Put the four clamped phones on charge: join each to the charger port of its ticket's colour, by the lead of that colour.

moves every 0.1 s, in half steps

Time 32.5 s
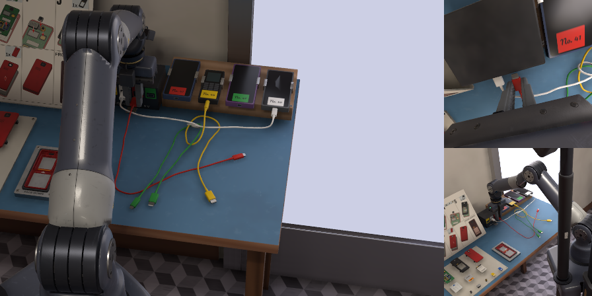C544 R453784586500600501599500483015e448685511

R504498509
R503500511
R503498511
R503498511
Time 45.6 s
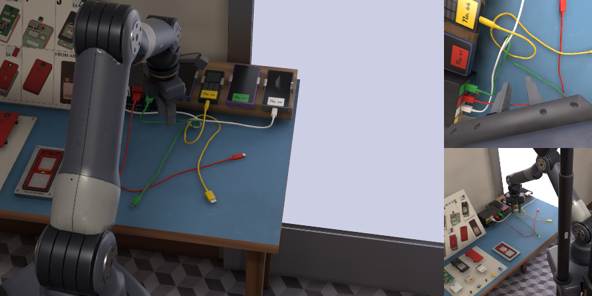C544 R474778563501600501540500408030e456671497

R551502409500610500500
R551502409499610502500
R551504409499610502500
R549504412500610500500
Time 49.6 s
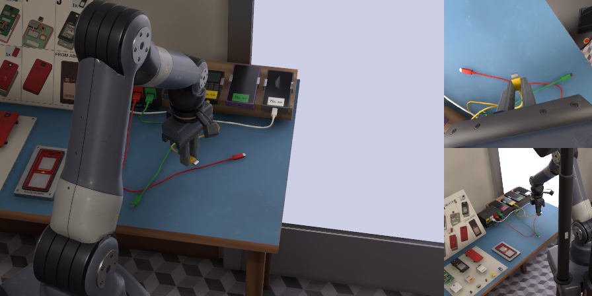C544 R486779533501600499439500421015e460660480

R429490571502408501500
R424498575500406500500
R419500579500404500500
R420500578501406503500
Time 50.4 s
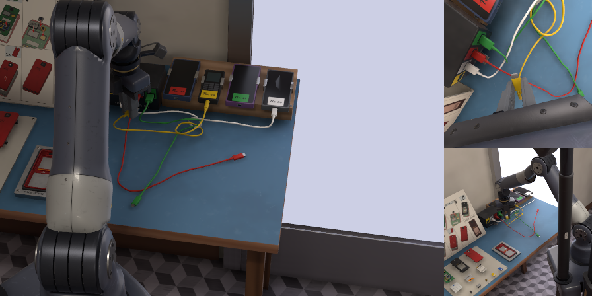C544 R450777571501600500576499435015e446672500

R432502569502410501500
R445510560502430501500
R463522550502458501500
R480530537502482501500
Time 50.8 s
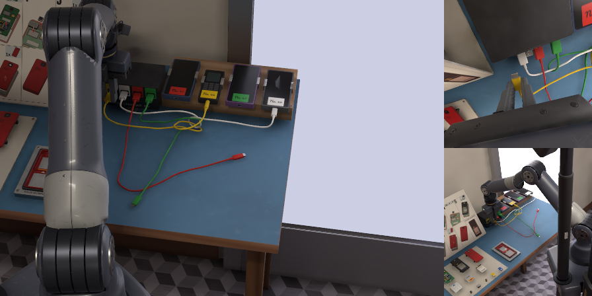C544 R438779583501600500598499479015e440682509

R494534525
R500522512
R501506503500500500500
hold
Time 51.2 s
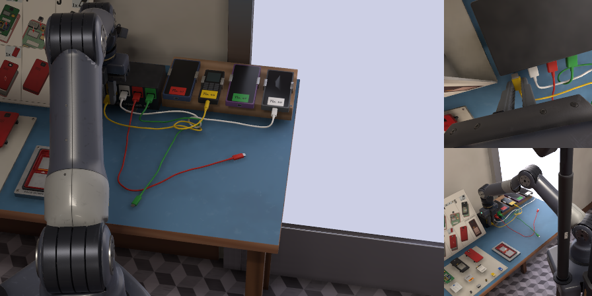C544 R437785588500600501599500483015e440687513

hold
hold
hold
R502496497
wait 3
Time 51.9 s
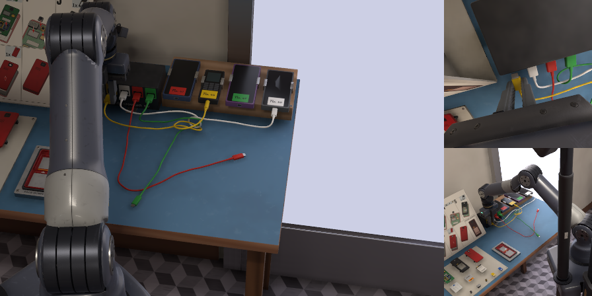C544 R437784588500600501599500483015e440687513

R502498504
R503498511
R503498511
R501498510
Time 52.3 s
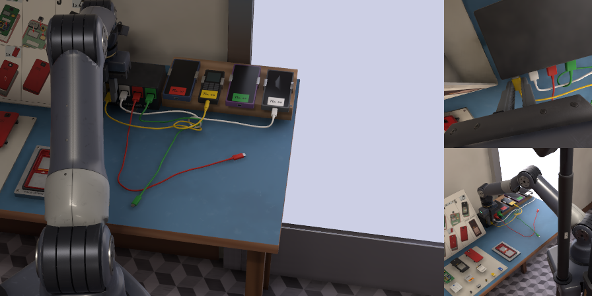C544 R437784590500600501599500483015e440689514

R503500511
R504498516
R505498519
R505498522
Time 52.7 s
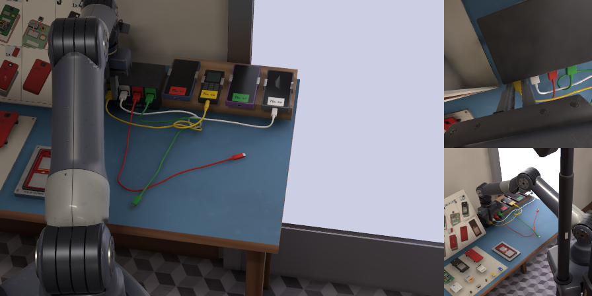C544 R438784592500600499599499483015e440692516

R505498519
hold
hold
R502498504
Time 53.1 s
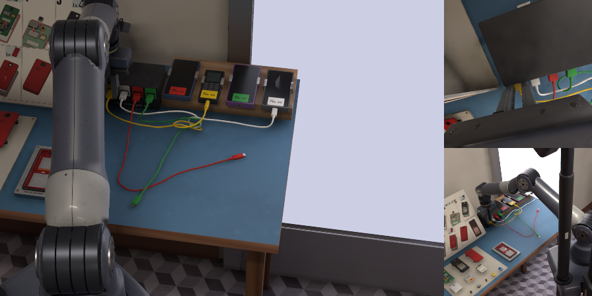C544 R438784593500600498599499484015e440693516

R500498496
R500498493
R500498493
hold
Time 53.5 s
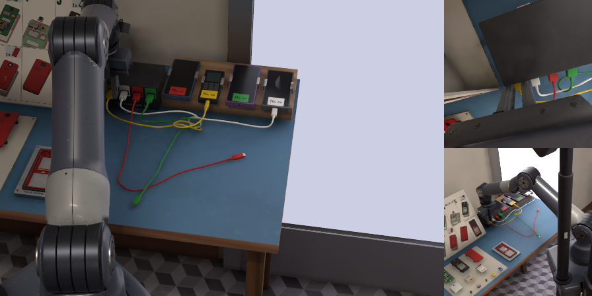C544 R438784593500600501599500483015e440690515

hold
R499498497500500500500
hold
hold
hold
R499498497
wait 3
R499498497500500500510
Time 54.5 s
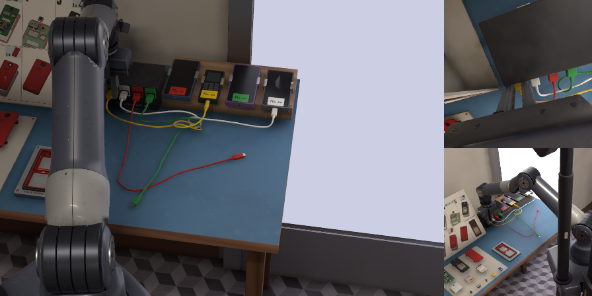C544 R438784593501600501599500483015e440691515

R499498497500500500507
hold
hold
R502494497
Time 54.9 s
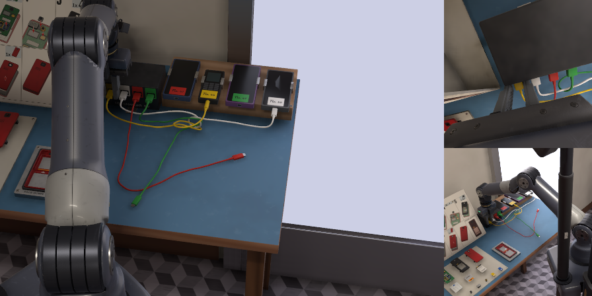C544 R437784593501600501599499483022e440691515

R502476485
R503460472500492500505
R509462459500464500500
R515476444499432502500
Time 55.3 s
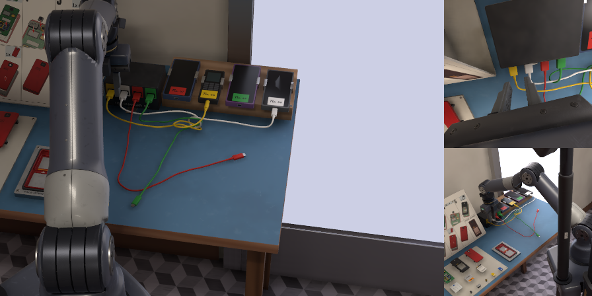C544 R439778586500600501600500502027e441684510

R521490426499410502500
R524500414500398500500
R525502410500392500500
R526502411500392500500
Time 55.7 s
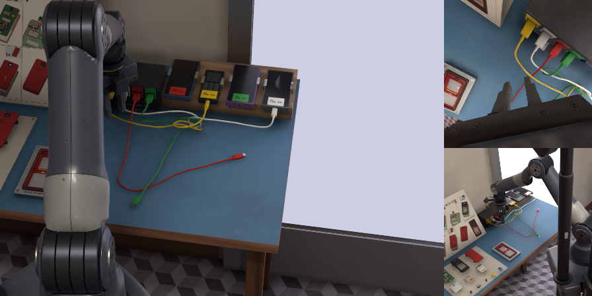C544 R443778570500600501577500564027e443672499

R528502412500394500500
R527502409500392500500
R527500409500392500500
R525502412500392500500
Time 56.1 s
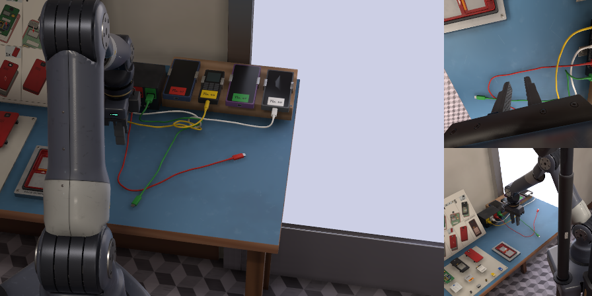C544 R450778548499600501496499600027e446663488

R526502415498392499500
R524502421498394499500
R522504434500392500500
R517510440500400500500
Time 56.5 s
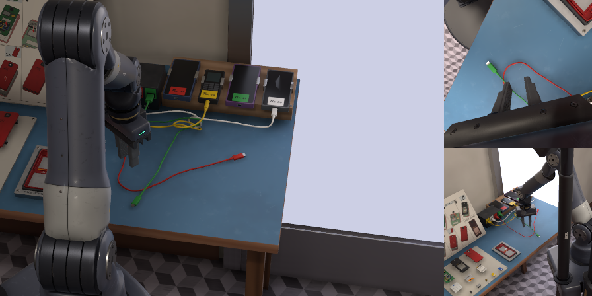C544 R454780532500600500425500566027e448658478

R520522433500430500500
R521532426500462500500
R518536443500484500500
R512534465
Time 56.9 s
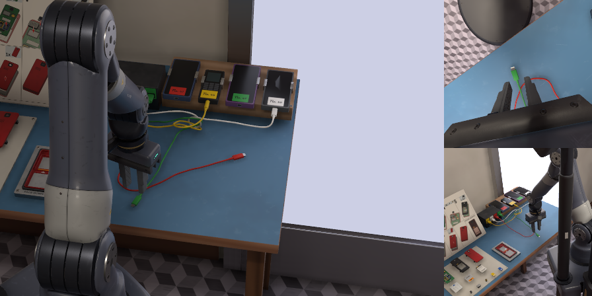C544 R458786520500600500410500544027e450657475

R505520484
R500506496
hold
hold
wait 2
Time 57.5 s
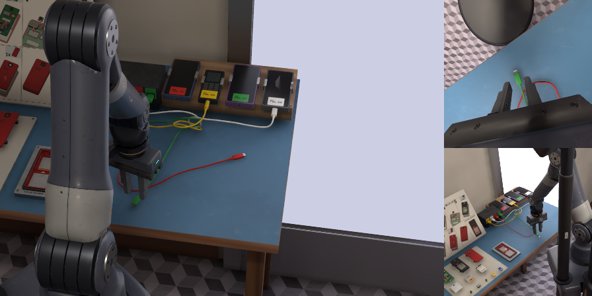C544 R458789518500600500410500544027e450657476

R501500498
hold
R501500498
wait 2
R501512498500500500497
R500526500502498501500
R500530500
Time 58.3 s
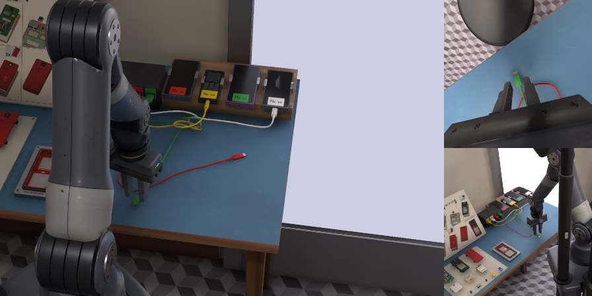C544 R458792518500600500410500543024e451659479

R501526498500498500500
R501514498
R501504498
R499504497
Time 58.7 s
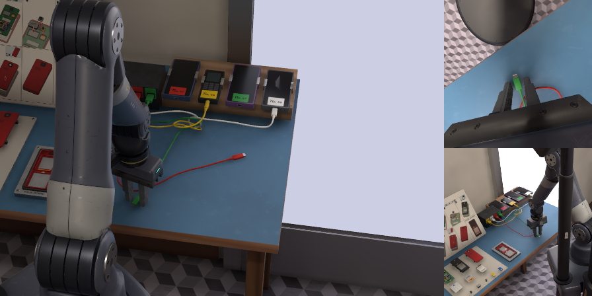C544 R458795518500600500410500543024e451660482

hold
hold
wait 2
R501500498500500500476
hold
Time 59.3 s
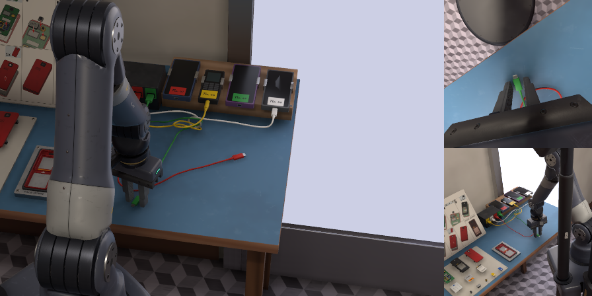C544 R458795518500600500410500543019e451661483

hold
hold
hold
hold
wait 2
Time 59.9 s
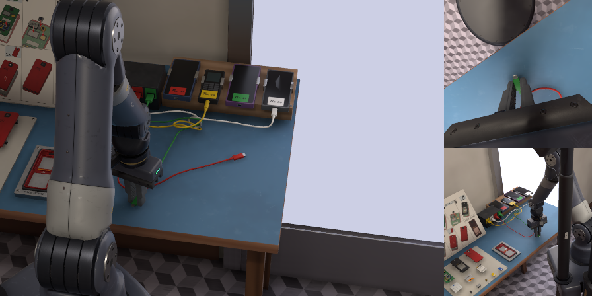C544 R458795518500600500410500543011e451661483

R508478507500514500500
R518456516499530502500
R534436532501544503500
R546426547502558501500
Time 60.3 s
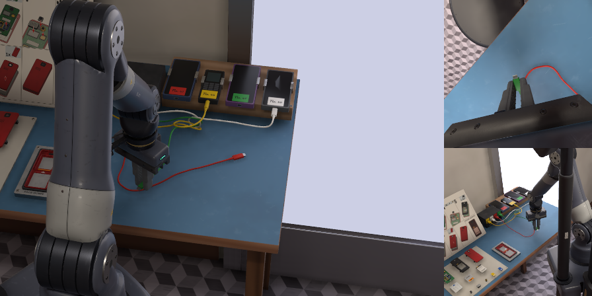C544 R464785524499600500424499565011e452658477

R550438552500572500500
R552462553500584500500
R556482555502596501500
R558492559502602501500
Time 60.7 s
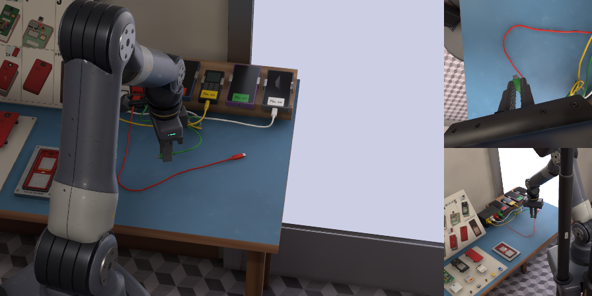C544 R474777534498600501472498596011e456658477

R564496564502606501500
R568498569503606499500
R571500571504608498500
R571500571504608498500
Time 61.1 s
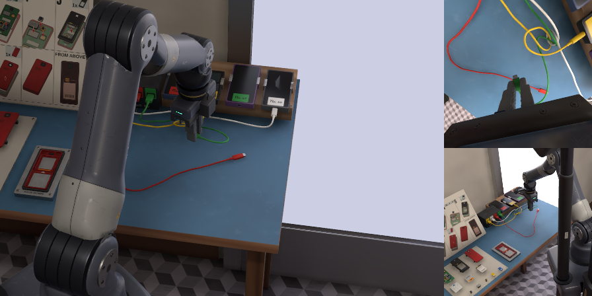C544 R491777552501600504558496581011e463665487

R571500569503608499500
R571500569501608498500
R565500563502608497500
R554502554502600497500
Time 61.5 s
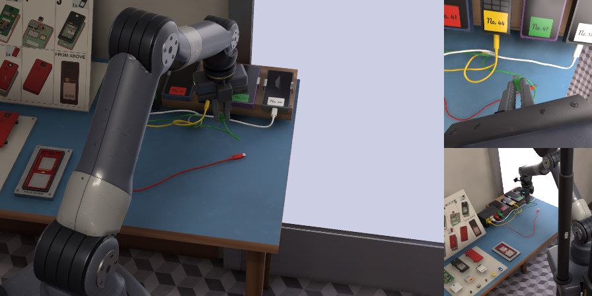C544 R506777566505600503599495514011e470676497

R545510549502576497500
R537522543501546498500
R523530535501520498500
R512532526
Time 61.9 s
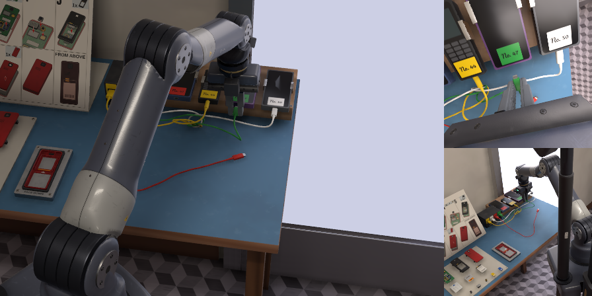C544 R513783575507600501598493483011e475687505

R503520514
hold
R499498497
hold
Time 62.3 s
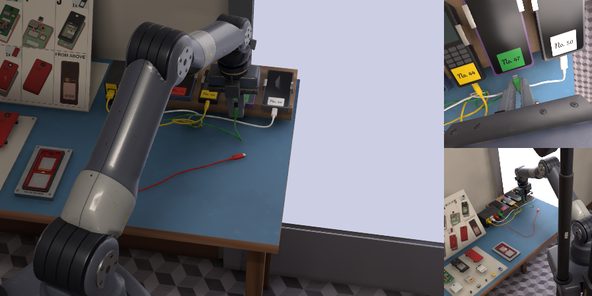C544 R513784577507600501598493483011e476689507

hold
hold
R499496497
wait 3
R504498500501500503500
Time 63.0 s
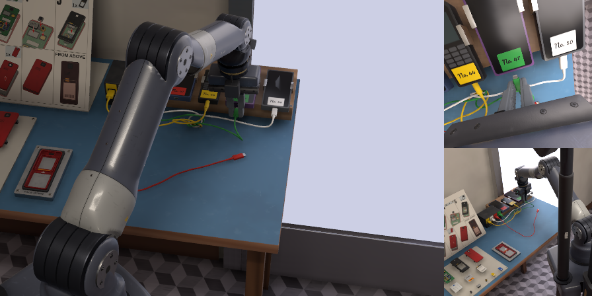C544 R513784577507600501598493483011e476689507

R507496504501500505500
R506498506
R502498504
R501498505
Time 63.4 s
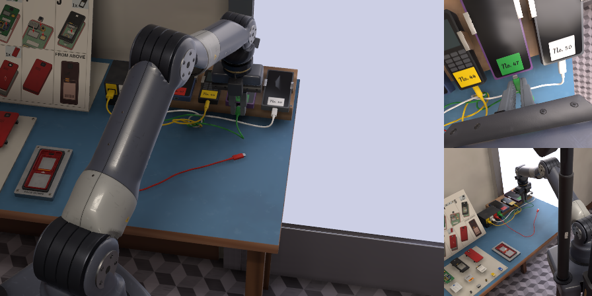C544 R514784578505600502599496483011e477691508

R502498508
R503498511
R502498513
R503498518
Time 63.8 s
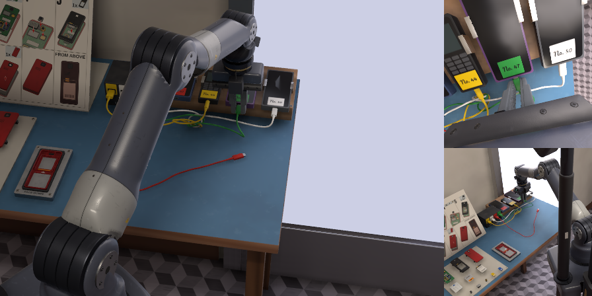C544 R514784579504600500599496483011e477694509

R504498521
hold
hold
R501498503
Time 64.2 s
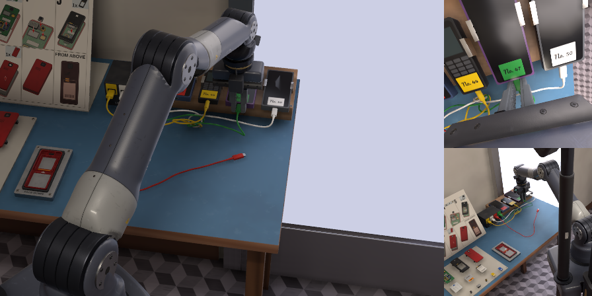C544 R514784580504600500599496483011e478695510

R500498493
R499498490
hold
hold
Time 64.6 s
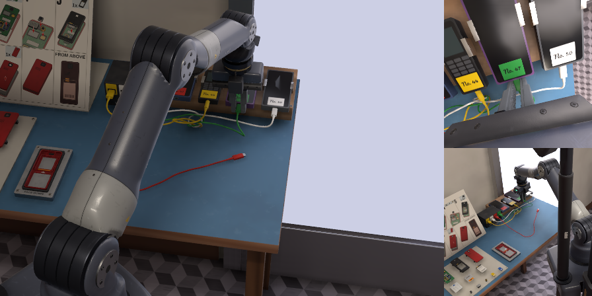C544 R514784580505600502598496483011e477693509

R499496497500500500500
hold
hold
hold
R499498497
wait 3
R499498497500500500510
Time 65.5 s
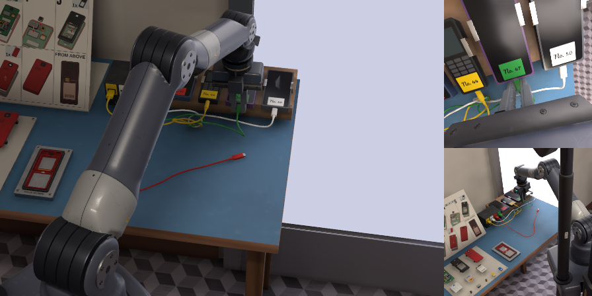C544 R514784580505600502598495483011e477693509

R499498497500500500507
hold
hold
hold
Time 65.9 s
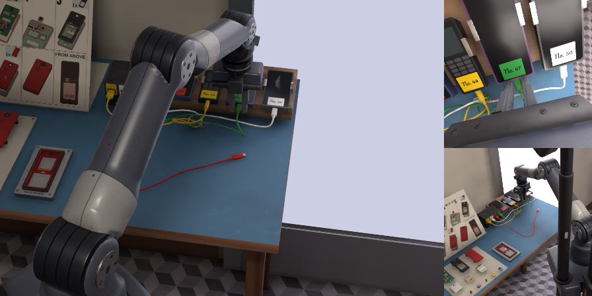C544 R514784580505600502598495483018e477693509

R500484488
R497462477499500502508
R496456456499526502500
R497470435499564502500
